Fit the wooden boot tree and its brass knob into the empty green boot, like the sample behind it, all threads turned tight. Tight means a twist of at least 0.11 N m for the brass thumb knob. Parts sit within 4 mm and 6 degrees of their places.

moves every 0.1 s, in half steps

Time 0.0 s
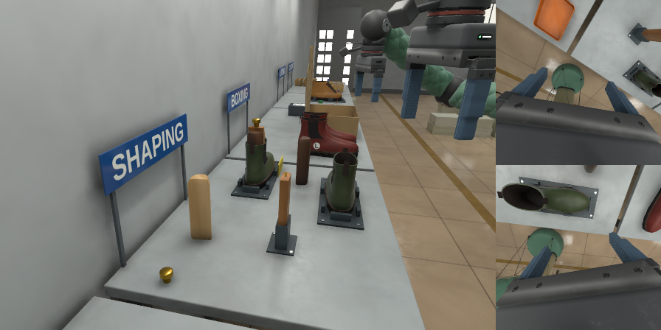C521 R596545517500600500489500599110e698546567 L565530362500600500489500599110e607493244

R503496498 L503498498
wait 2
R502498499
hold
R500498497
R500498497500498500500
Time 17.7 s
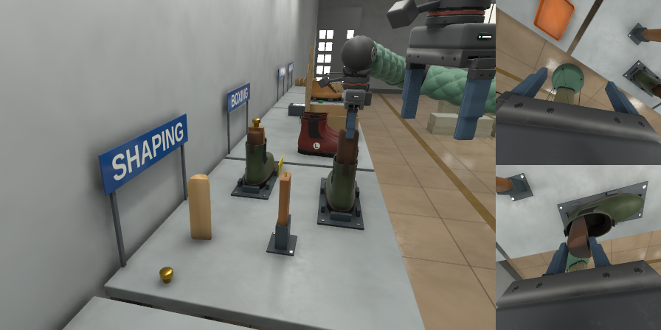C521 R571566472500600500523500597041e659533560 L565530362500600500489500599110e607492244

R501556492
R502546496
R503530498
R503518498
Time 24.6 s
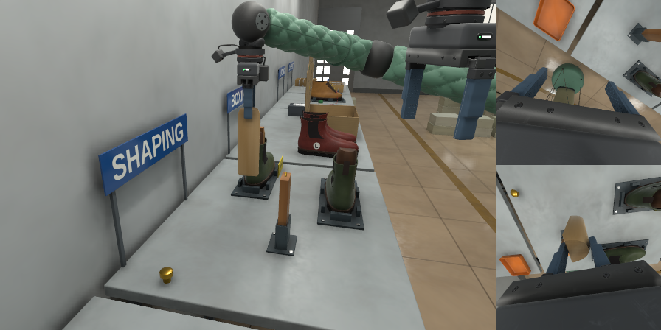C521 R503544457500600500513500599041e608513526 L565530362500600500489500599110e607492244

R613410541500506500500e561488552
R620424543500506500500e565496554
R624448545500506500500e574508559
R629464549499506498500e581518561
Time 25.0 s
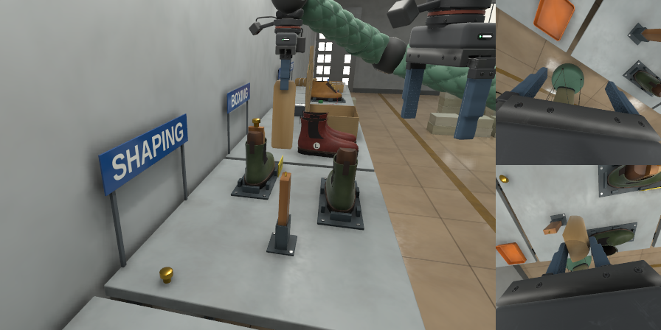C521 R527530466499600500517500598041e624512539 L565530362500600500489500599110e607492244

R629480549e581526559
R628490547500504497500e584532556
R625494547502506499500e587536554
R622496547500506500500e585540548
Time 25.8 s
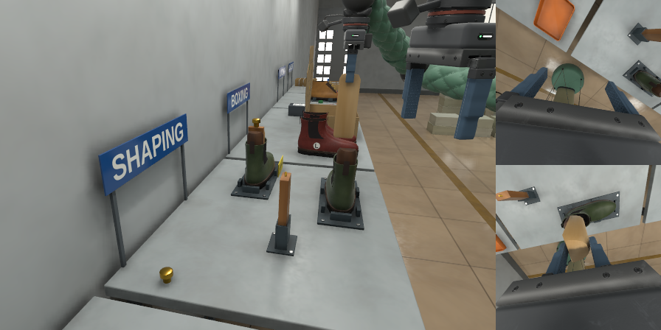C521 R571528484500600500524500597041e658525559 L565530362500600500489500599110e607492244

R522508506
R511508501
R504504499
R504500499
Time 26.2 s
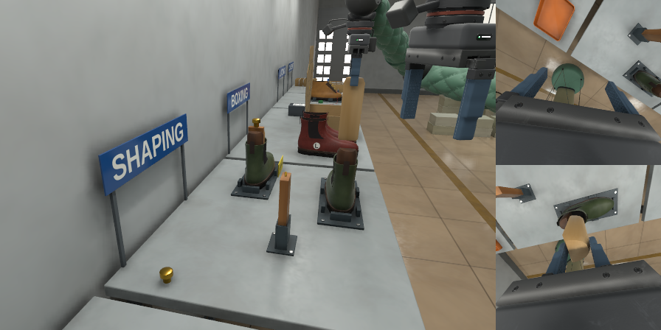C521 R574531485500600500524499597041e661527560 L564530362500600500489500599110e607492244

hold
hold
hold
R502498496
R502506496500498500500
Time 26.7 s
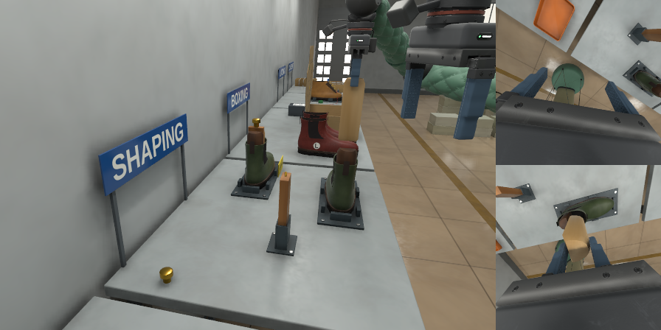C521 R574531485500600500524500597041e661527560 L565530362500600500489500599110e607492244

R503524498
R503544498500498500500
R503566498
R503578498
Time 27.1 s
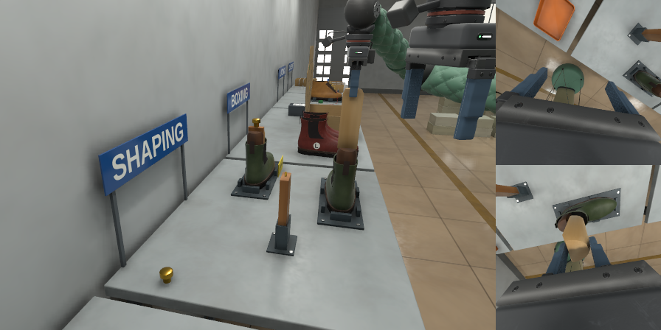C521 R574540485500600500523500597041e663530561 L565530362500600500489500599110e607492244

R504588499
R504588499
R503586500
R505584504
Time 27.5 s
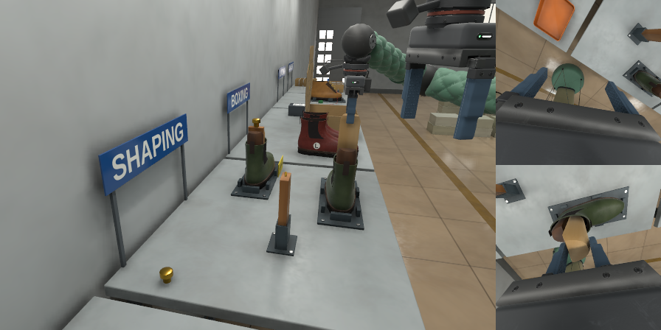C521 R574559485500600500523499597041e668535563 L565530362500600500489500599110e607492244

R505578506
R505566506
R504554505
R503540500
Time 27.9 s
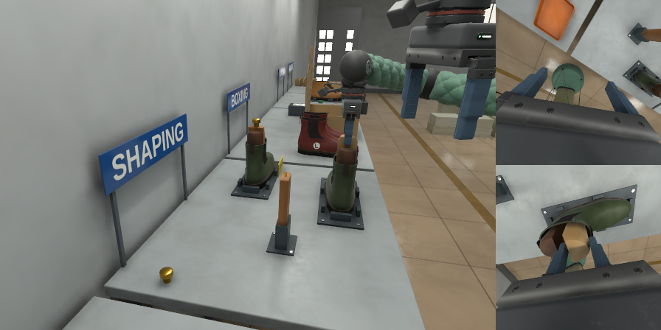C521 R575574487501600500523500597041e672538564 L565530362500600500489500599110e607492244

R503528498
R503516498
R502506499
R502502499500500500511
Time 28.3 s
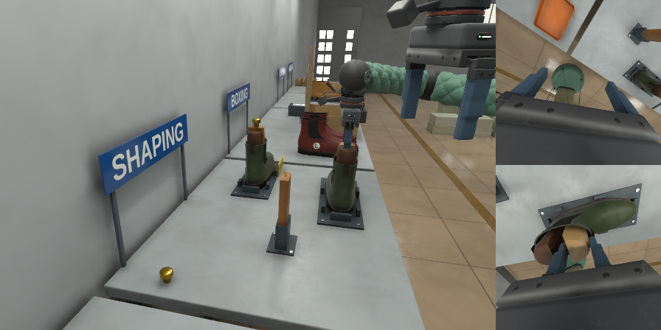C521 R575579487501600500523500597041e673539564 L565530362500600500489500599110e607492244

hold
hold
hold
hold
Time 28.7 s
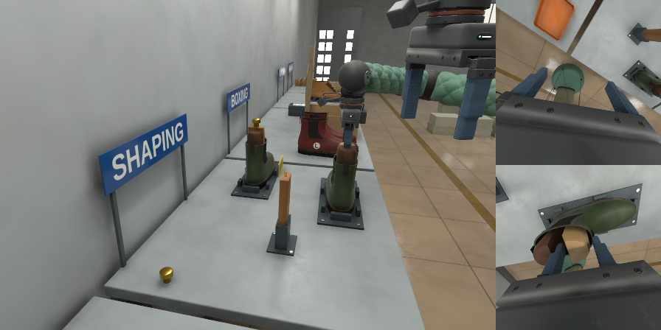C521 R575580487501600500523500597052e673539564 L565530362500600500489500599110e607492244

hold
R503484498
R503472498
R503456498
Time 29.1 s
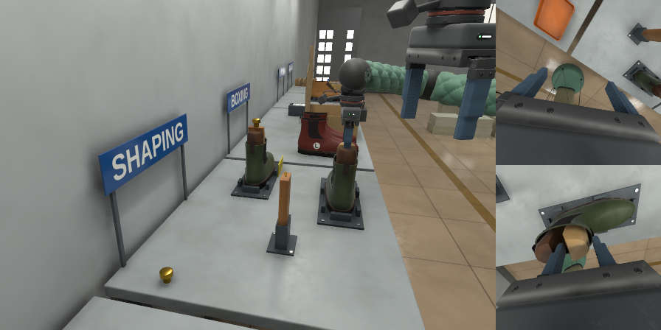C521 R575577487500600500523500597052e673539564 L565530362500600500489500599110e607492244

R499448496
R486458483
R471474466500500500522e445476485
R449488441e419462477
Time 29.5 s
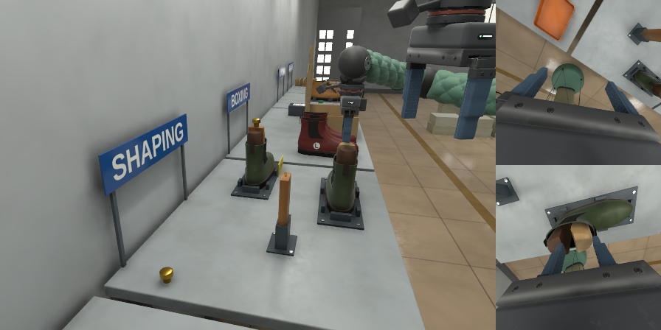C521 R572570484501600500523500597052e667536563 L565530362500600500489500599110e607492244

R427492420e388458463
R415496407e369462449
R408498402e369462442
R405496397
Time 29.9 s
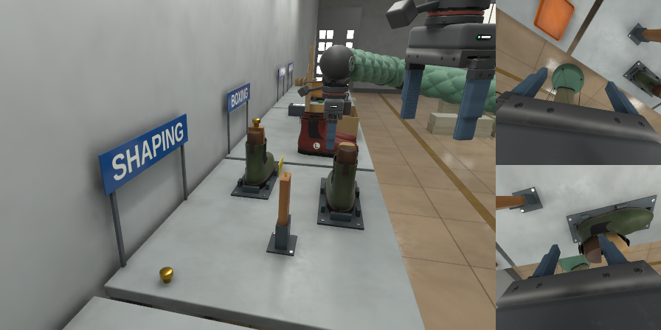C521 R555570466501600500523499597074e644528554 L564530362500600500489500599110e607492244

R407496397
R410496400498502501500
R412496404e385478417
R420496413e401480422
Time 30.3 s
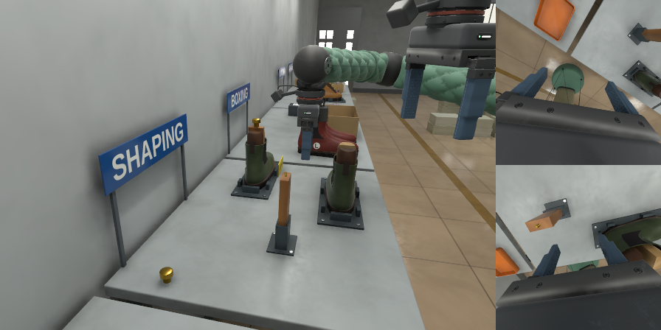C521 R535570446501600500524500597074e620522539 L565530362500600500489500599110e607492244

R432496426500500503500e415486427
R450498445e437492442
R470498465e461498462
R485500481
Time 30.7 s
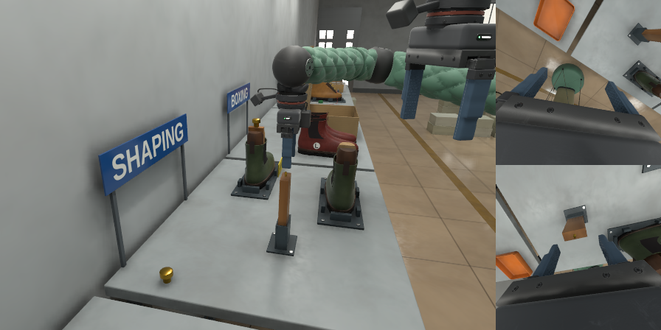C521 R524570434501600500524500597074e608519528 L565530362500600500489500599110e607492244

R495502491
R500502497
hold
hold
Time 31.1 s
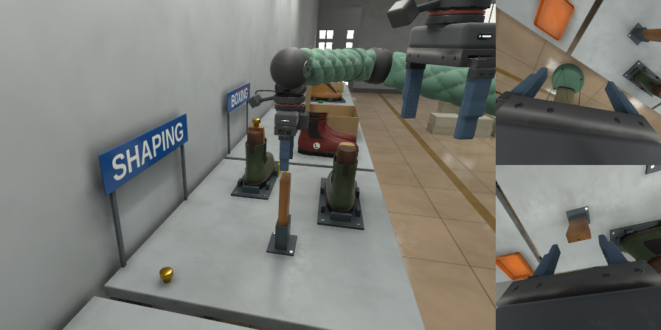C521 R523571433500600500524500597074e607519527 L565530362500600500489500599110e607492244

R503498498
hold
hold
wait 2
R502500499
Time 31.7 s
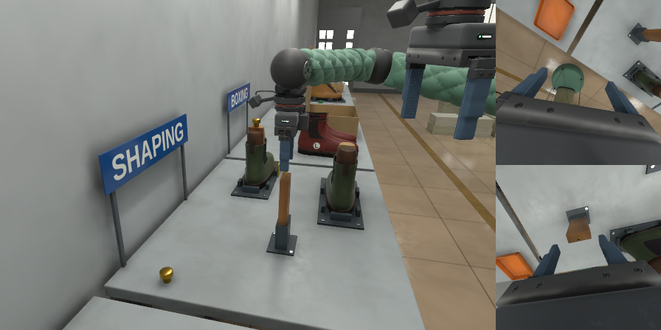C521 R523571433500600500524500597074e607519527 L565530362500600500489500599110e607492244

R503506500
R503520500
R503534500
R502540499
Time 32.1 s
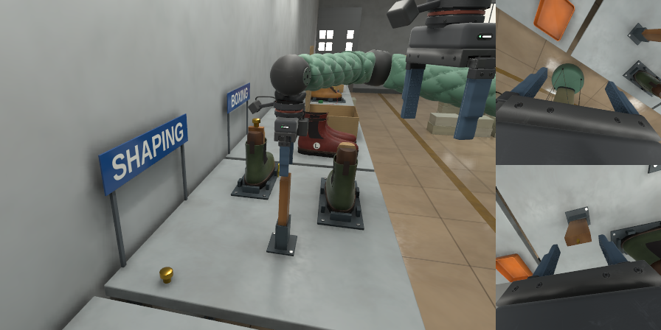C521 R523575433500600500524500597074e607521528 L565530362500600500489500599110e607492244

R502540499
R502532499
R503524498500500500466
R503512498
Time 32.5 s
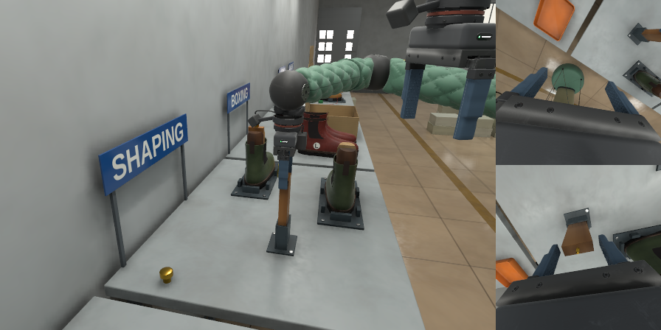C521 R523583433500600500524500597074e607524528 L565530362500600500489500599110e607492244

R503504498
hold
hold
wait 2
R502490499
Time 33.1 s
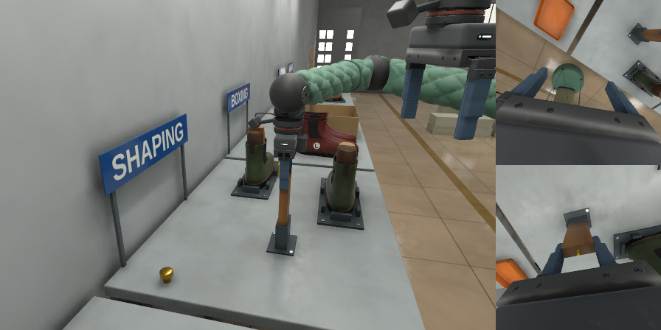C521 R523584433501600500524500597052e607525528 L565530362500600500489500599110e607492244

R502478499e493490491
R502446499
R503414498
R511380504501492502500
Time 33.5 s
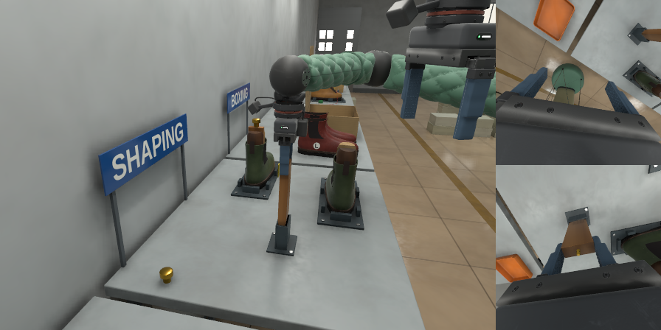C521 R523572434500600500523500597052e607521528 L565530362500600500489500599110e607492244

R521364514501482502500e511456501
R540362532500466500500
R558370549500452500500
R573384565500438500500
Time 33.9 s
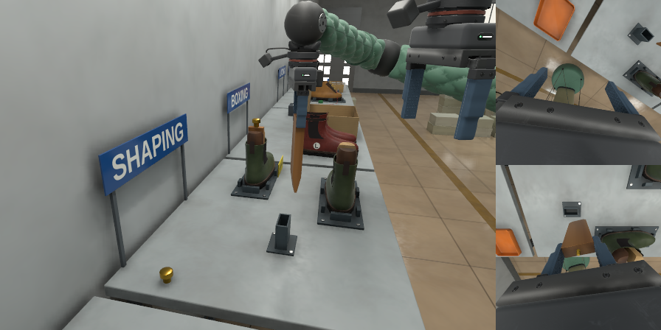C521 R532545441500600500496500600052e614513532 L565530362500600500489500599110e607492244

R582394573500428500500e560490545
R591406581502418499500
R598418586502412499500
R602444588502410499500
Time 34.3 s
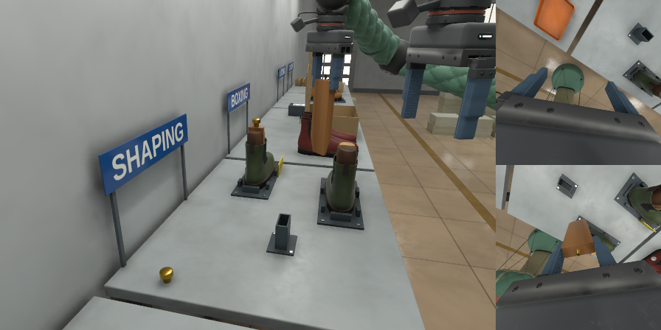C521 R550528458500600500442500582052e629513543 L565530362500600500489500599110e607492244

R605464593500408500500
R599482588500414497500e587540554
R586492575500424497500e579532543
R565502554502442499500
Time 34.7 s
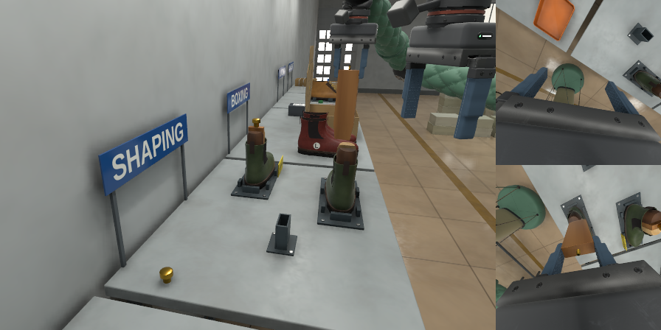C521 R568525475500600500407500537052e648520555 L565530362500600500489500599110e607492244

R543506535500462500500
R524510517500478500500
R511510507
R506508501
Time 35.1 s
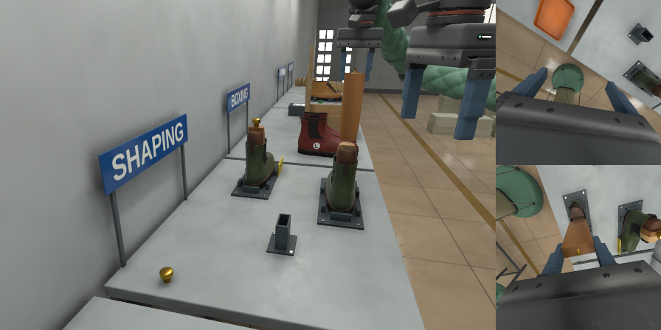C521 R572527479500600500403500524052e655524558 L565530362500600500489500599110e607492244

R504504499
hold
hold
hold
R503500498
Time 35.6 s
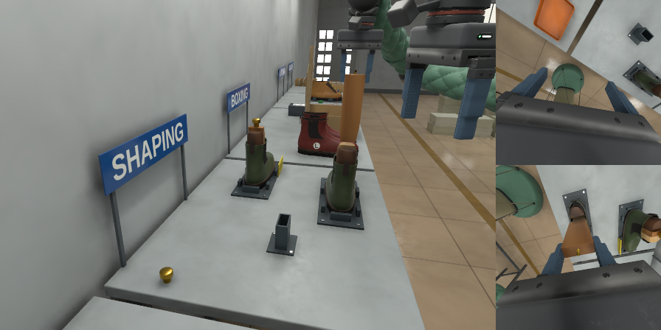C521 R573528479500600500403500524052e656525558 L565530362500600500489500599110e607492244

R504508499
R504526499
R504544499
R504564499
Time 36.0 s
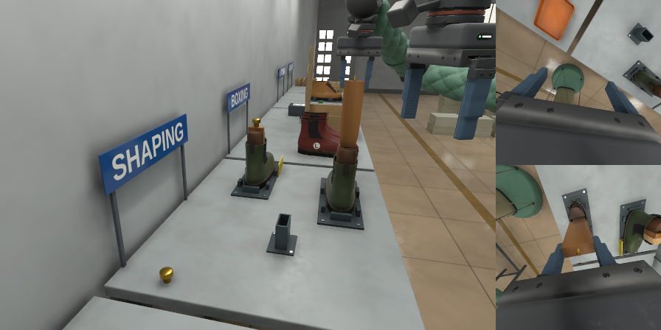C521 R573534479500600500403500524052e657527559 L565530362500600500489500599110e607492244

R504576499
R503584498
R503584498
R503582498
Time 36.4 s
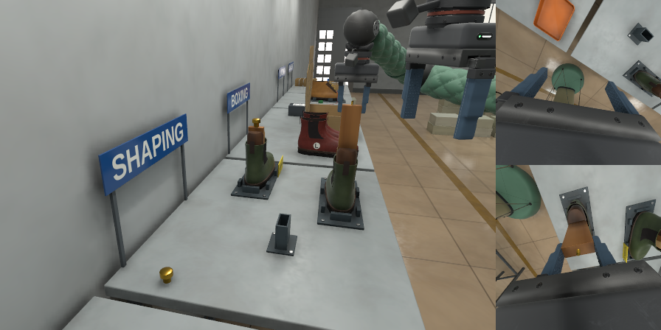C521 R573551479500600500403500524053e662532561 L565530362500600500489500599110e607492244

R503582498
R503576498
R503568498
R503558498
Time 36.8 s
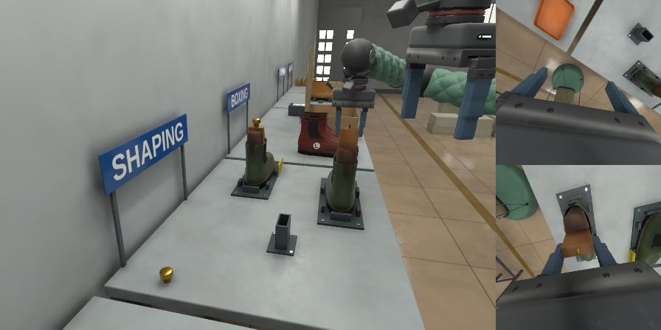C521 R573568479500600500403500524053e665536562 L565530362500600500489500599110e607492244

R502546499
R502530499
R503518498
R503508498
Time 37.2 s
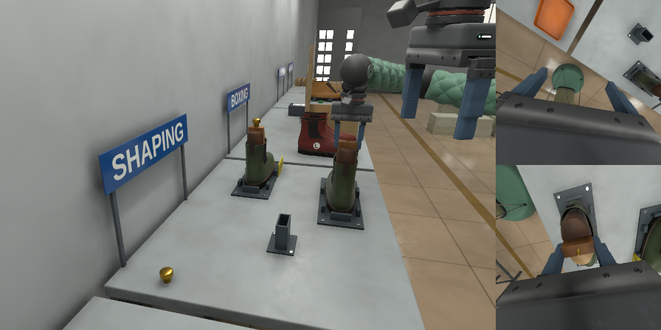C521 R573576479500600500403500524052e667537563 L565530362500600500489500599110e607492244

R502502499500500500516
hold
hold
hold
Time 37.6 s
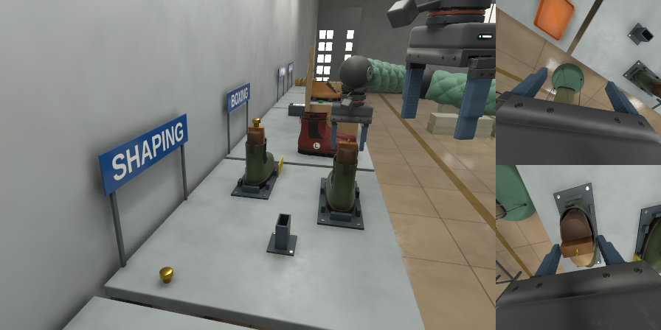C521 R573576479500600500403500524068e667537563 L565530362500600500489500599110e607492244

hold
hold
hold
hold
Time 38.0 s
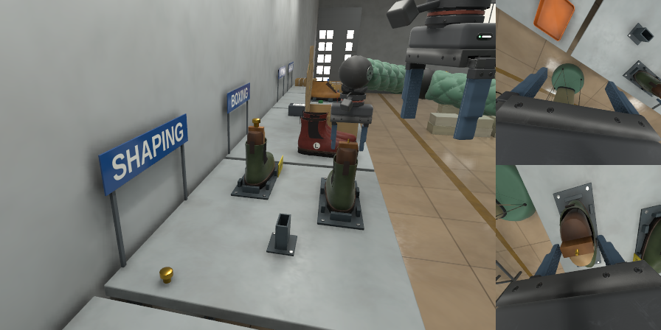C521 R573576479500600500403500524068e667537563 L565530362500600500489500599110e607492244

hold
R503486498
R503474498
R499452496e482486494
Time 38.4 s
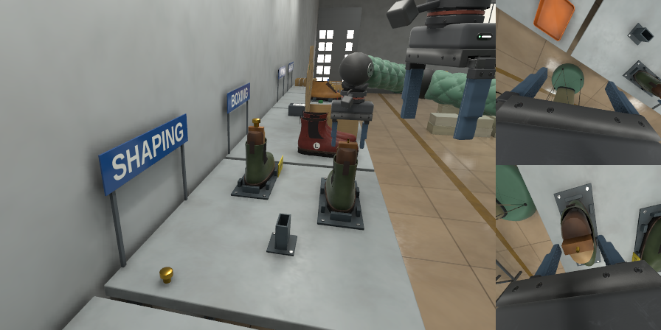C521 R573574479500600500403500524068e666537563 L565530362500600500489500599110e607492244

R490440490500500500484e470478491
R468442475
R444460457
R418480440
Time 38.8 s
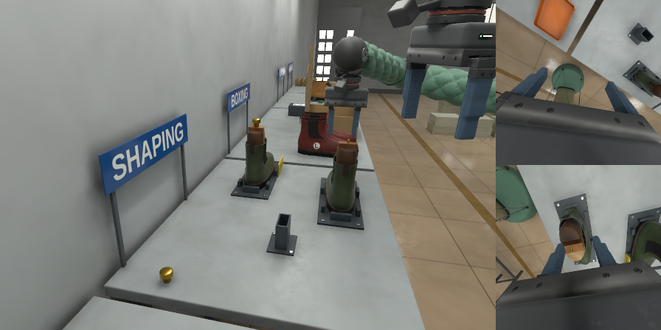C521 R565564474500600500403501524052e657532560 L565530362500600500489500599110e607492244

R401492428e377466446
R390498421e372464437
R388496418
R389494419
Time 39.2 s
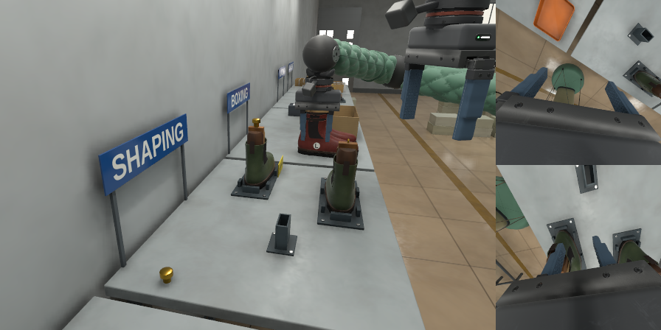C521 R542564458501600500403501524052e634525548 L564530362500600500489500599110e607492244

R387496416
R389498419e386482412
R389498419501498502500e392482407
R386496419e393484398
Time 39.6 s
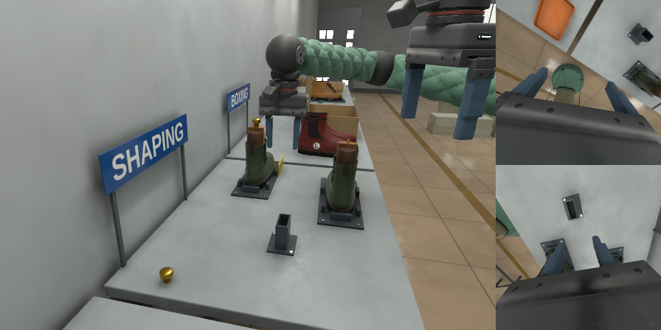C521 R518564442501600500403501524052e611521531 L565530362500600500489500599110e607492244

R386496419e395494391
R385496417e402496387
R389500419e409500383
R390510421e411508376
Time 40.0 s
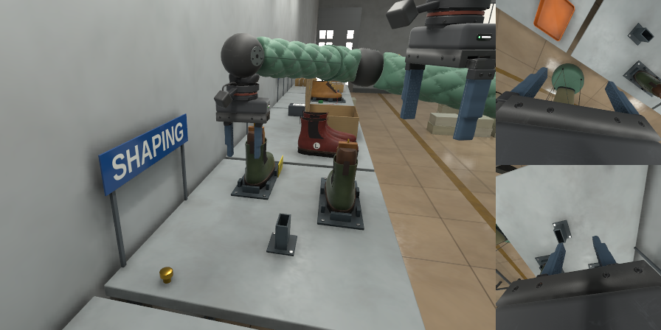C521 R495564425501600500403501524052e593519510 L564530362500600500489500599110e607492244

R390524421e418514371
R393550424e422528368
R399572429e431540369
R411592438
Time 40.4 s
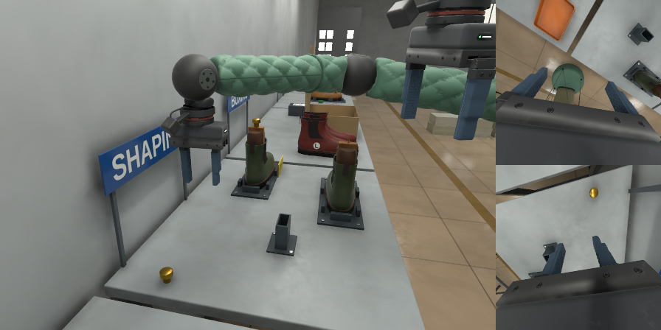C521 R473576410502600500403501524052e578522486 L565530362500600500489500599110e607492244

R417602443
R427612448
R437616455e464574379
R454612467e473570394
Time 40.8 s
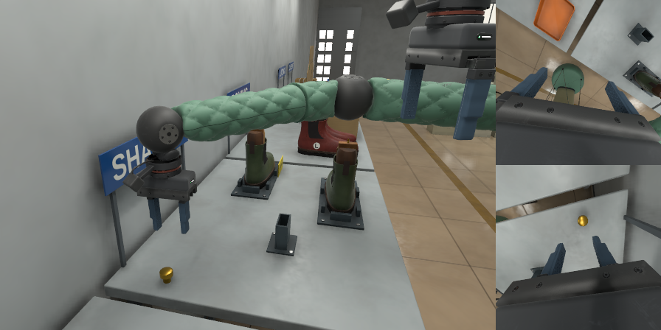C521 R458599399501600500403501524052e569534465 L565530362500600500489500599110e607492245

R468600479e480568409
R485578491
R496558498
R501528502
